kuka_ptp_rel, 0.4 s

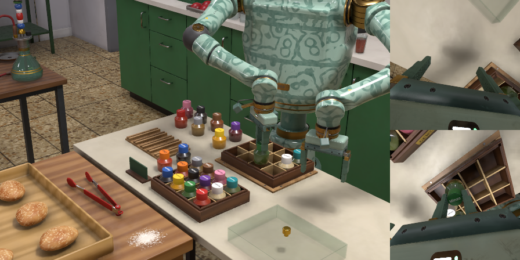R joints 79 3 -108 86 101 -85 -27, 385 37 111, 0 0 -100, -67 -75 0, 33. L joints 74 45 -94 87 102 -85 69, 484 276 119, 0 0 -100, 0 -100 0, 110. Torso joints 425. Base. Camera 1941 694 916, -79 -46 -41, -50 86 0

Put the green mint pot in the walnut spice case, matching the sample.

R: PTP_REL {A1 -2.40, A2 -0.60, A3 -0.51, A4 -2.63, A5 -2.19, A6 1.43, A7 -1.67}
R: GRIP(0.0)
